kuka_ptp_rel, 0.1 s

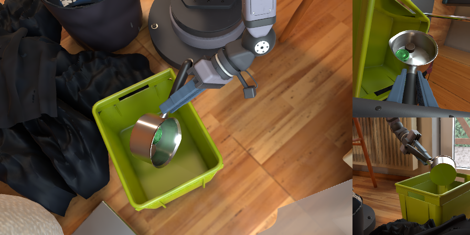R joints -19 38 117 100 -56 -131, 510 -79 319, 37 -74 -57, 42 -41 81, 25. Torso joints 208. Camera 824 29 1049, -36 -11 -93, -9 99 -8

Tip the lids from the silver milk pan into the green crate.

PTP_REL {A1 -0.31, A2 2.70, A3 -2.27, A4 1.41, A5 -2.24, A6 -3.35}
GRIP(0.4)
